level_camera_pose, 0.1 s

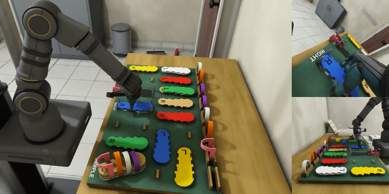R -50 624 748, -1 100 0, 11 0 99, 31, tips 13 9 91, 13 69 92, 5 37 62. Base. Camera 650, 1 61 79, 100 -1 0
R487656437499600500511500599031t500500500i500500500m500500500 B500500500

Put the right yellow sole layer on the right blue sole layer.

R488653440498600500511500599031
